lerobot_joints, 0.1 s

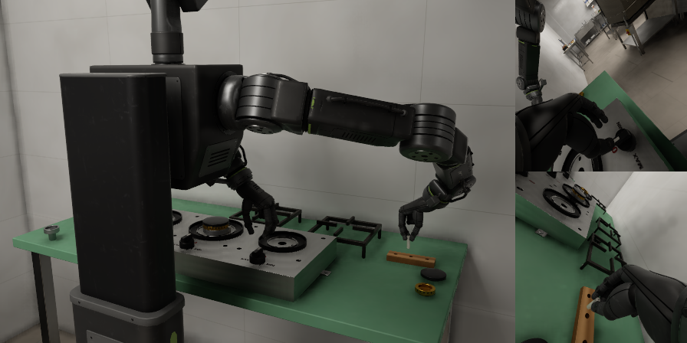R joints 67 71 -95 71 137 -55 -93, 472 -423 78, 1 3 -100, 37 93 3, 0, tips 12 33 104, 20 47 106, 6 42 105, -8 35 51, -18 34 46. L joints 76 3 -111 131 35 -59 55, 188 -134 137, 0 -1 -100, -5 100 -1, 24, tips 13 -21 104, 20 -57 106, 5 -58 106, -8 -34 55, -18 -33 50. Torso joints 783. Base. Camera -734 -637 521, 86 47 -22, 48 -88 -1
{"right_j1.pos": 66.7, "right_j2.pos": 70.8, "right_j3.pos": -95.2, "right_j4.pos": 70.7, "right_j5.pos": 137.2, "right_j6.pos": -55.1, "right_j7.pos": -93.4, "right_grip.pos": 0, "right_thumb_x.pos": 12.5, "right_thumb_y.pos": 32.7, "right_thumb_z.pos": 104.5, "right_index_x.pos": 19.9, "right_index_y.pos": 46.6, "right_index_z.pos": 106.0, "right_middle_x.pos": 5.6, "right_middle_y.pos": 42.4, "right_middle_z.pos": 104.8, "right_ring_x.pos": -8.3, "right_ring_y.pos": 34.6, "right_ring_z.pos": 51.1, "right_little_x.pos": -18.2, "right_little_y.pos": 33.7, "right_little_z.pos": 46.2, "left_j1.pos": 76.0, "left_j2.pos": 2.8, "left_j3.pos": -111.0, "left_j4.pos": 130.7, "left_j5.pos": 34.9, "left_j6.pos": -58.9, "left_j7.pos": 55.1, "left_grip.pos": 30, "left_thumb_x.pos": 12.6, "left_thumb_y.pos": -20.9, "left_thumb_z.pos": 104.0, "left_index_x.pos": 19.8, "left_index_y.pos": -57.5, "left_index_z.pos": 105.9, "left_middle_x.pos": 5.4, "left_middle_y.pos": -57.5, "left_middle_z.pos": 105.8, "left_ring_x.pos": -8.0, "left_ring_y.pos": -33.8, "left_ring_z.pos": 54.9, "left_little_x.pos": -18.2, "left_little_y.pos": -32.7, "left_little_z.pos": 50.3, "t1.pos": 783.3, "forward.pos": 0.0, "left.pos": 0.0, "turn_left.pos": 0.0}

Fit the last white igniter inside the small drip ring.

{"right_j1.pos": 66.9, "right_j2.pos": 73.6, "right_j3.pos": -95.1, "right_j4.pos": 84.7, "right_j5.pos": 134.9, "right_j6.pos": -53.9, "right_j7.pos": -94.0, "right_grip.pos": 0, "right_thumb_x.pos": 13.2, "right_thumb_y.pos": 38.3, "right_thumb_z.pos": 102.9, "right_index_x.pos": 19.0, "right_index_y.pos": 42.7, "right_index_z.pos": 104.6, "right_middle_x.pos": 5.5, "right_middle_y.pos": 41.9, "right_middle_z.pos": 104.4, "right_ring_x.pos": -8.4, "right_ring_y.pos": 34.8, "right_ring_z.pos": 50.9, "right_little_x.pos": -18.0, "right_little_y.pos": 33.2, "right_little_z.pos": 46.7, "left_j1.pos": 75.9, "left_j2.pos": 2.8, "left_j3.pos": -111.1, "left_j4.pos": 130.6, "left_j5.pos": 34.7, "left_j6.pos": -58.8, "left_j7.pos": 55.1, "left_grip.pos": 30, "left_thumb_x.pos": 12.5, "left_thumb_y.pos": -20.9, "left_thumb_z.pos": 104.0, "left_index_x.pos": 19.8, "left_index_y.pos": -57.5, "left_index_z.pos": 105.9, "left_middle_x.pos": 5.3, "left_middle_y.pos": -57.6, "left_middle_z.pos": 105.7, "left_ring_x.pos": -8.0, "left_ring_y.pos": -33.8, "left_ring_z.pos": 55.0, "left_little_x.pos": -18.1, "left_little_y.pos": -32.7, "left_little_z.pos": 50.3, "t1.pos": 784.3, "forward.pos": 0.0, "left.pos": 0.0, "turn_left.pos": 0.0}
